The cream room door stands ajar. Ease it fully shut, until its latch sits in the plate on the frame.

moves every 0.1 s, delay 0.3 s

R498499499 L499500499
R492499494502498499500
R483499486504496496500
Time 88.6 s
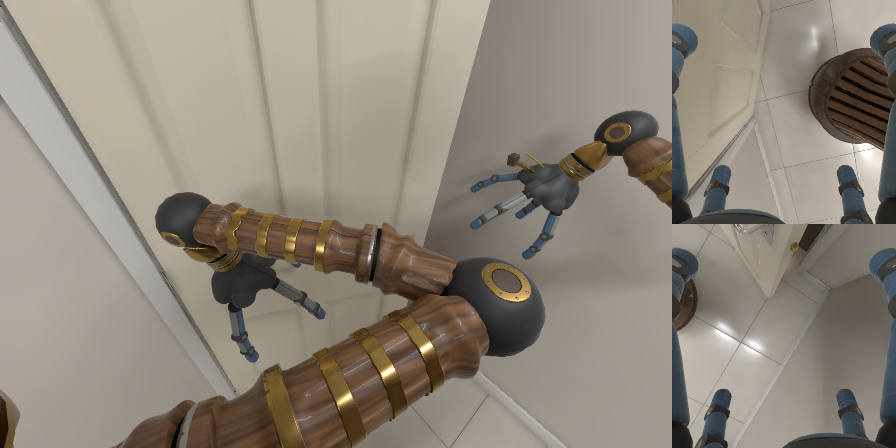C537 R612606391465590526586520547196t500390679i609500679m500609679r391500679e660583280 L466625337531594514590476463195t500610679i610500679m500390679r390500679e541565293

R472498480507494493500
R461498478509491492500
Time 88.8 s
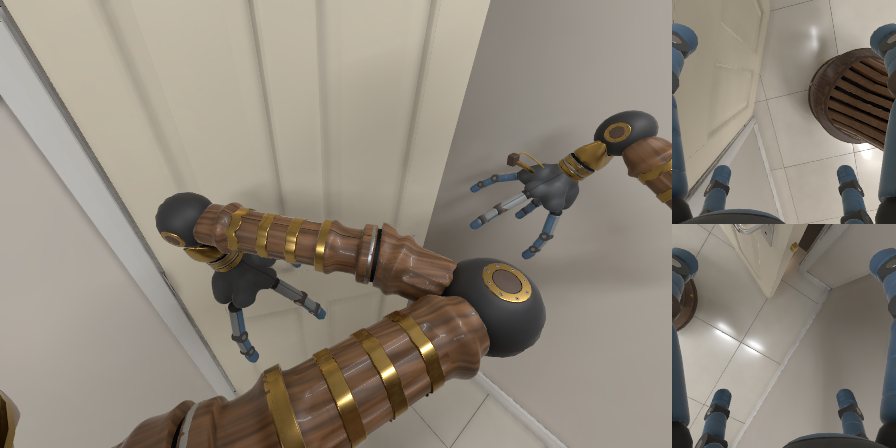C537 R611606391465590526586520547196t500390679i609500679m500609679r391500679e660583280 L466625337530594514590476463195t500610679i610500679m500390679r390500679e541565293

R454498479509490491500e501500498
R452498483508491491500e499496504
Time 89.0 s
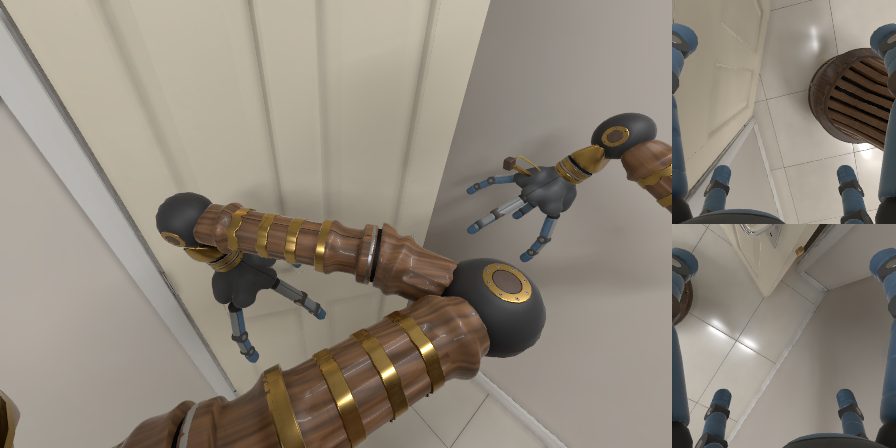C537 R607606387467590528585515551196t500390679i609500679m500609679r391500679e660584278 L466625337530594514590476463195t500610679i610500679m500390679r390500679e541565293

R450499487508491491500e496494511
R449500490508491491500
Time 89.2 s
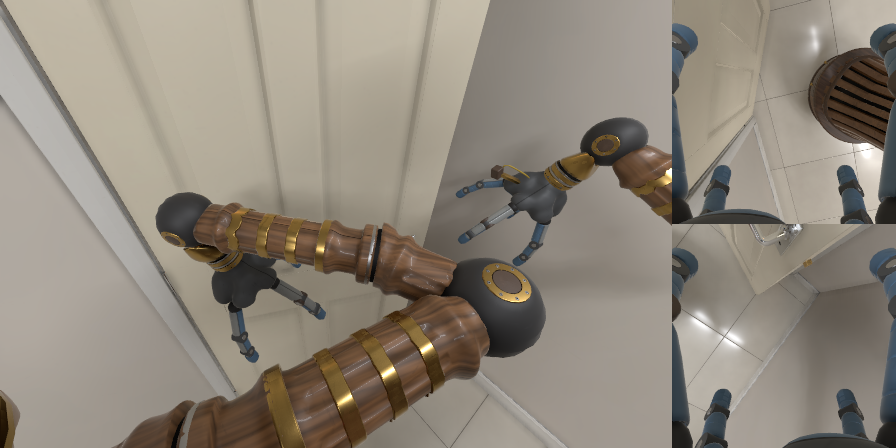C537 R598606383471590533581505558196t500390679i609500679m500609679r391500679e661586276 L466625337530594514590476463195t500610679i610500679m500390679r390500679e541565293

R449499493507491491500
R450498495507491491500 L498499499
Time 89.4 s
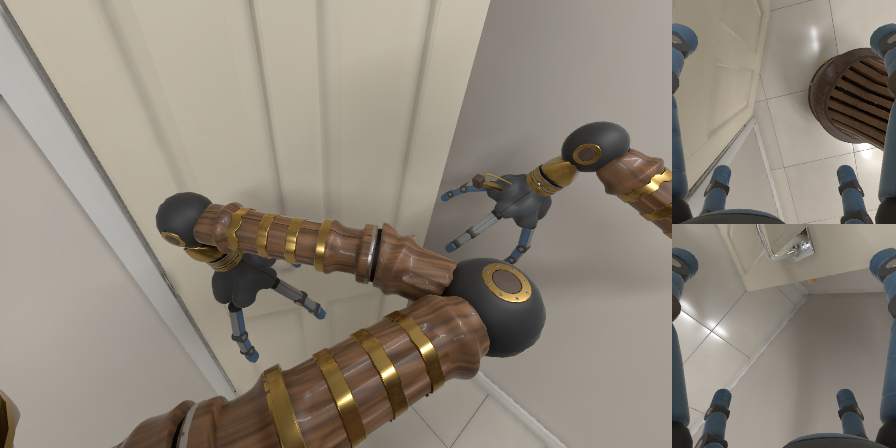C537 R588606380476590537577495563196t500390679i609500679m500609679r391500679e661584277 L466625337530594514590476463195t500610679i610500679m500390679r390500679e542565294

R450499497507492491500e483485531
R449499499507492491500e479481534
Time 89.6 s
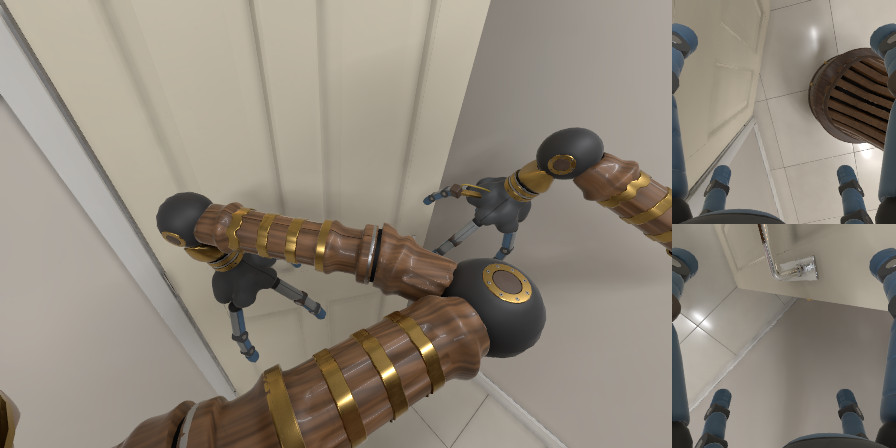C537 R577606378480589541572485567196t500390679i609500679m500609679r391500679e660582281 L466625337530594514590476463195t500610679i610500679m500390679r390500679e542565293

R456498500506493492500e481485530
R467499499504495494500
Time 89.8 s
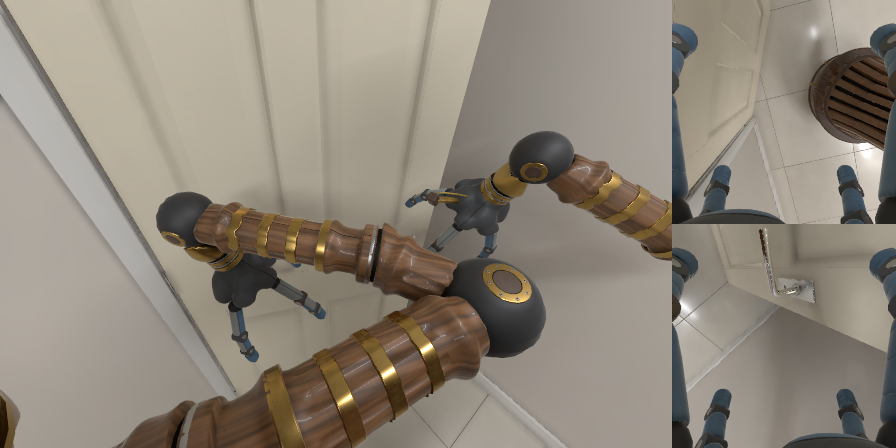C537 R566606378484588544566477571196t500390679i609500679m500609679r391500679e656580287 L466625337530594514590476463195t500610679i610500679m500390679r390500679e542565293

R481500499502497497500
R493498499
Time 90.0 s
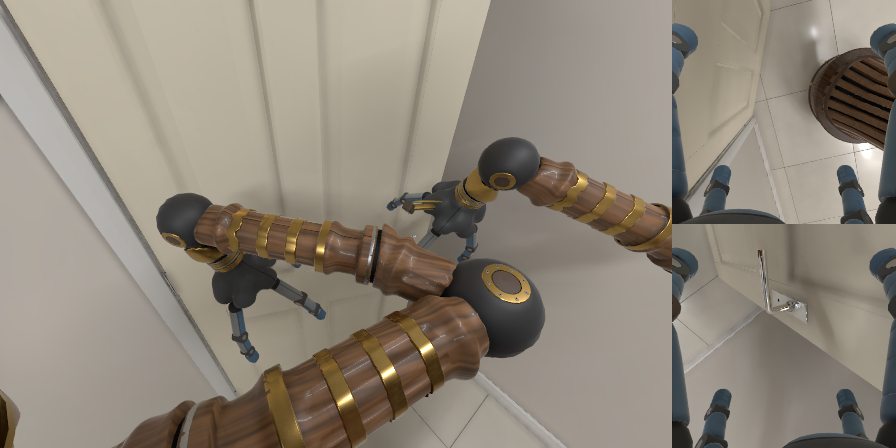C537 R555606378487587548560468574196t500390679i609500679m500609679r391500679e652576295 L466625337530594514590476463195t500610679i610500679m500390679r390500679e542565293

hold
hold
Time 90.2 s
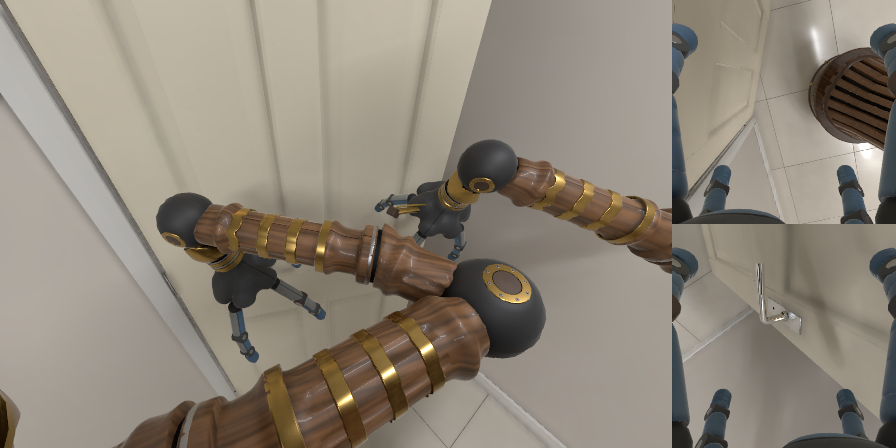C537 R551606378489586549557465574196t500390679i609500679m500609679r391500679e648573301 L466625337530594514590476463195t500610679i610500679m500390679r390500679e542565293

R498499499
hold
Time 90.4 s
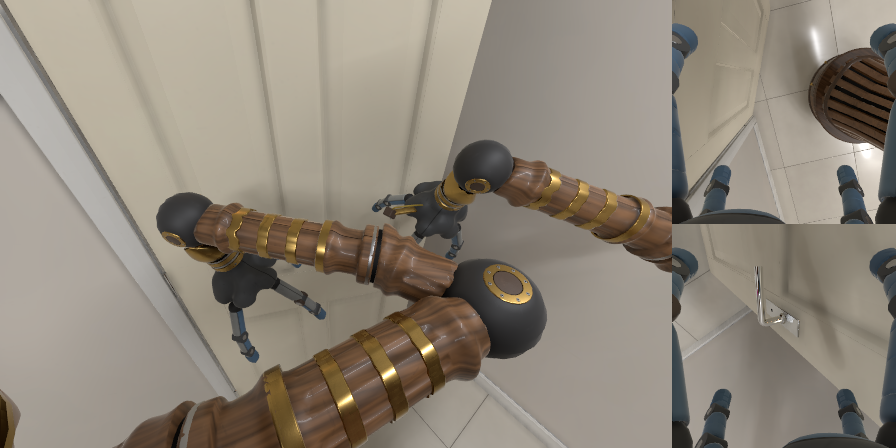C537 R549606378489586550556464574196t500390679i609500679m500609679r391500679e647572302 L466625337530594514590476463195t500610679i610500679m500390679r390500679e542565293

hold
R497498499
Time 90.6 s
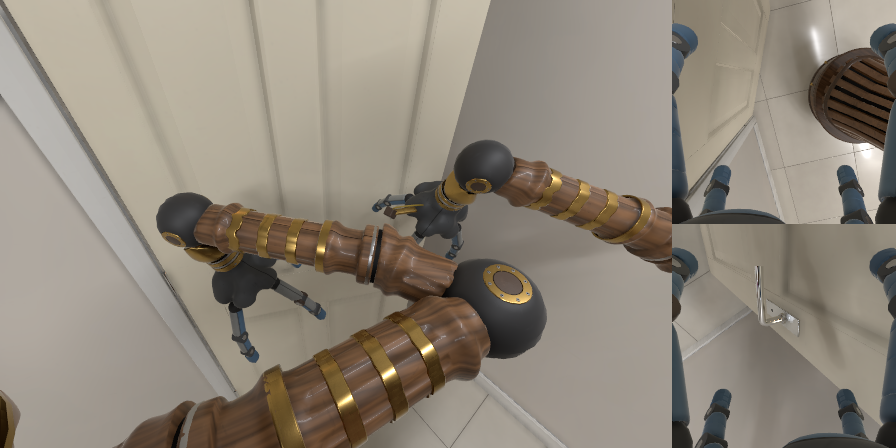C537 R549606378489586550556464575196t500390679i609500679m500609679r391500679e647572302 L466625337530594514590476463195t500610679i610500679m500390679r390500679e542565293

R496498498
hold
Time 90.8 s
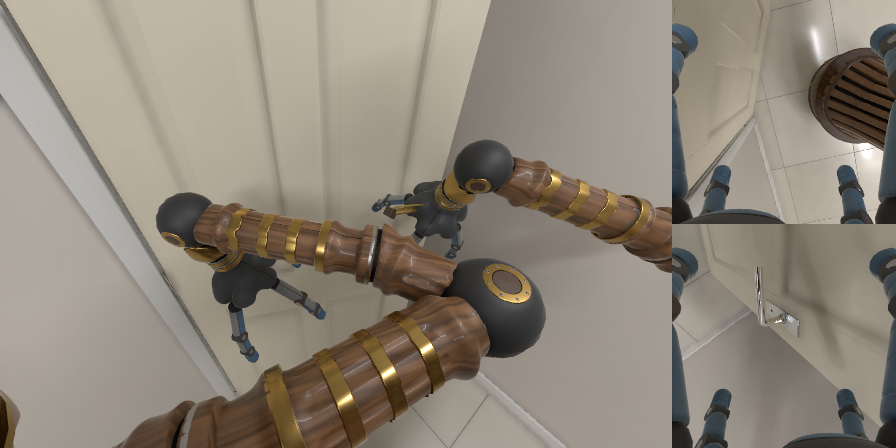C537 R549606378489586550556464575196t500390679i609500679m500609679r391500679e647573302 L466625337530594514590476463195t500610679i610500679m500390679r390500679e542565293

hold
R498499504501499500500
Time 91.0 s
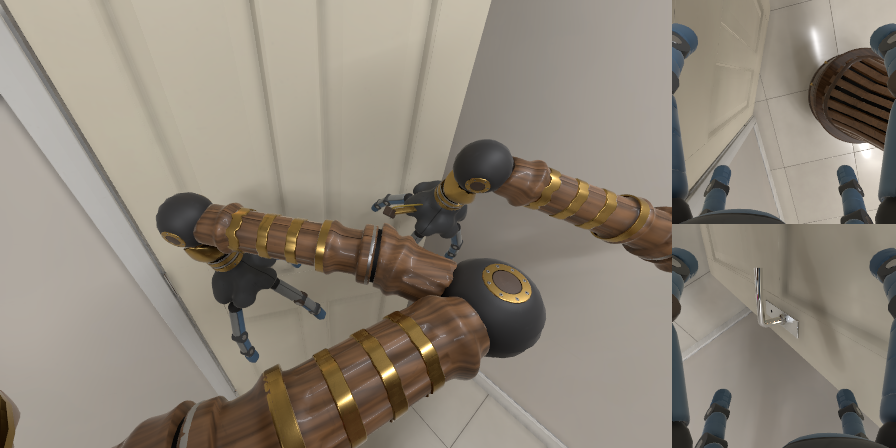C537 R548605378489586550556464575196t500390679i609500679m500609679r391500679e647572302 L466625337530594514590476463195t500610679i610500679m500390679r390500679e542565293

R496499510
R494500515
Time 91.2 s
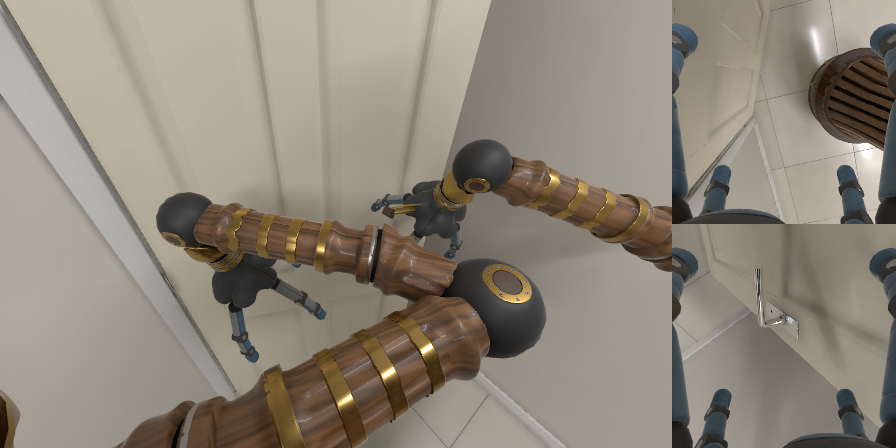C537 R548605378489586550556464575196t500390679i609500679m500609679r391500679e647572302 L466625337530594514590476463195t500610679i610500679m500390679r390500679e542565293

R493499520500499500500e490498511
R494499525501497500500e492499509
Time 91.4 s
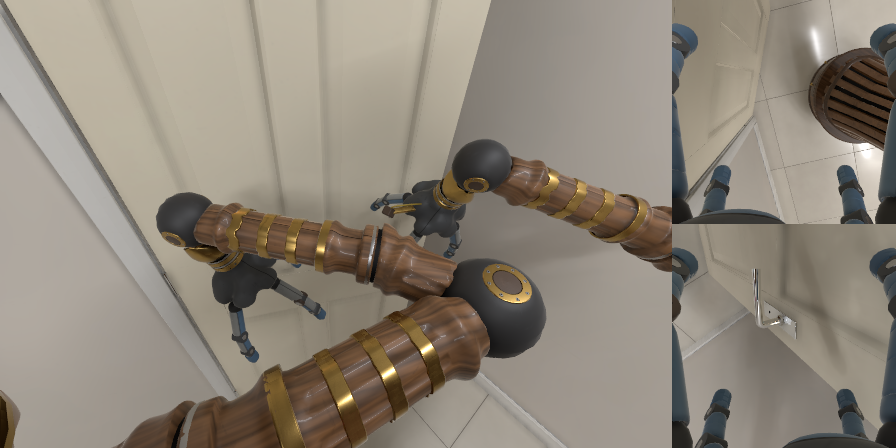C537 R548605379489586550556464575196t500390679i609500679m500609679r391500679e647573302 L466625337530594514590476463195t500610679i610500679m500390679r390500679e542565293

R494499529501495500500
R493501535501494500500
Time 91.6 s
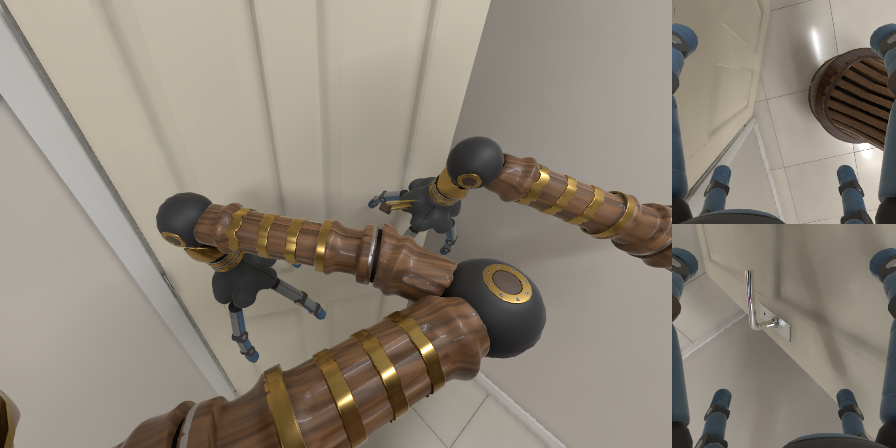C537 R546606384488586550555464575196t500390679i609500679m500609679r391500679e645573304 L466625337530594514590476463195t500610679i610500679m500390679r390500679e542565293

R492501537502494500500i503502499m504503499 L499500500
R491501537502494501500i503502499e489504511
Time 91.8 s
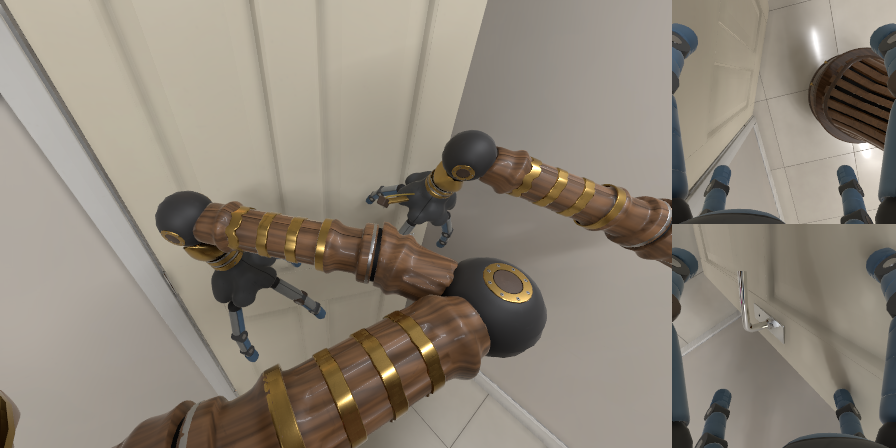C537 R546605390487585550553463576196t500390679i608498680m497607680r391500679e643571307 L466624337530594514590476463195t500610679i610500679m500390679r390500679e542564294

R490500536503494501500i502502499m501501499
R490499534503494500500m499500500
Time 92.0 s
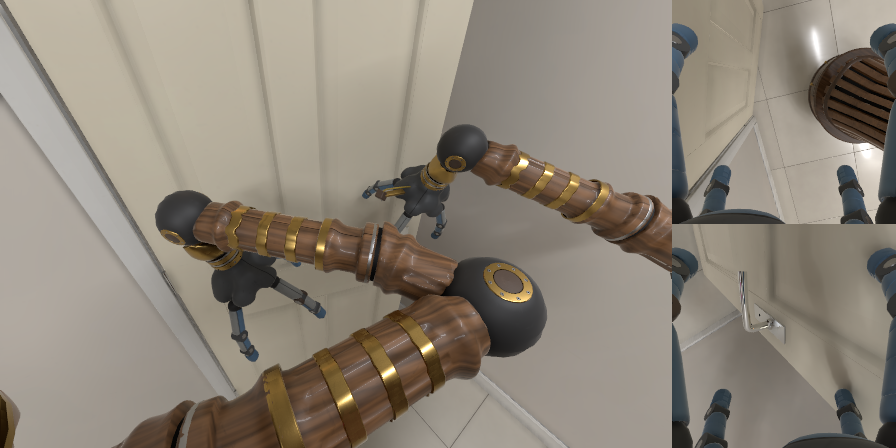C537 R544605398484585550549463579196t500390679i608499679m499609679r391500679e640572310 L466624337530594514590476463195t500610679i610500679m500390679r390500679e542564293

R488500534502493500500
R487499535503493501500i499499500e482504515
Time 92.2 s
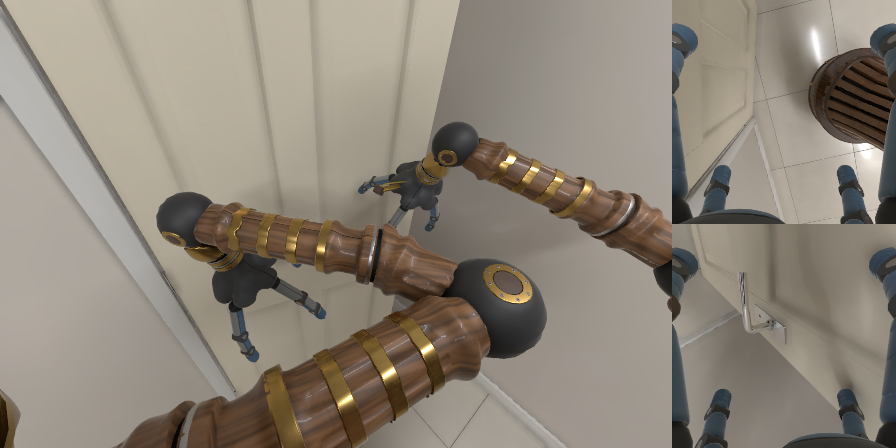C537 R542606406481585550546463581196t500390679i610500679m501610679r391500679e638574312 L466625337530594514590476463195t500610679i610500679m500390679r390500679e542565293

R487500535503494501500e481503515
R486500534502494501500e478504516
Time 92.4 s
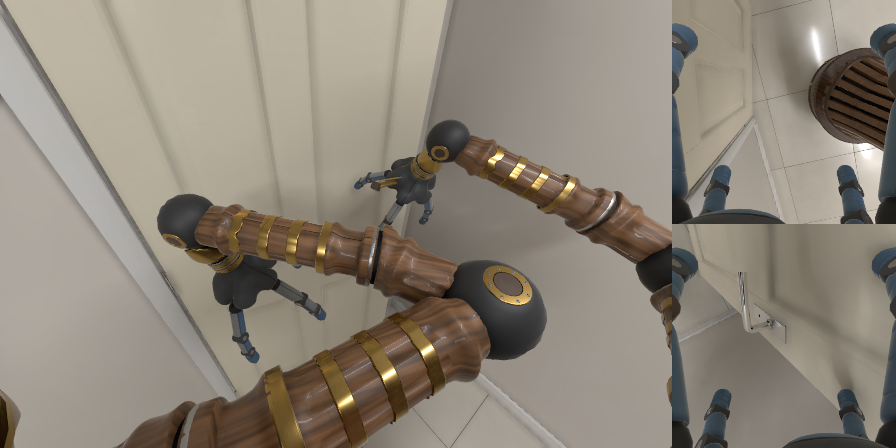C537 R540607414479584550542462582196t500390679i611501678m500610679r391500679e634575315 L466625337530594514590476463195t500610679i610500679m500390679r390500679e542565293

R485500533502494501500e475502518
R485500531503495501500e478502515
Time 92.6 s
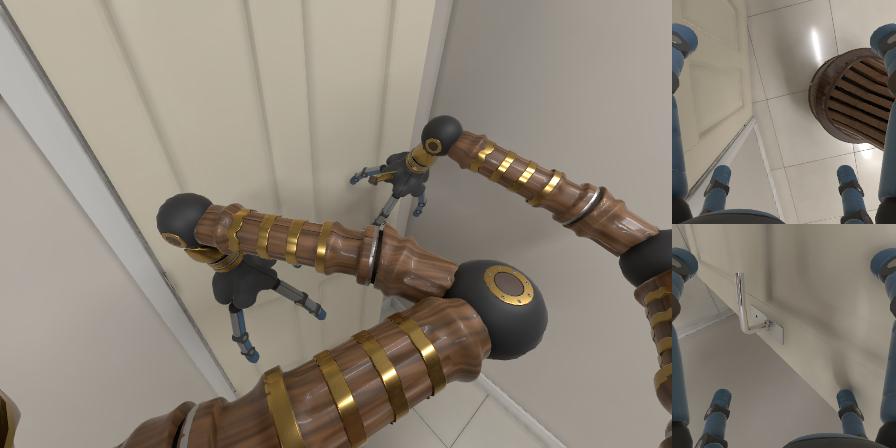C537 R537606422475583550537461584196t500390679i610500679m500610679r391500679e630574319 L466625337530594514590476463195t500610679i610500679m500390679r390500679e542565293

R486500527503495501500
R487498522502496500500
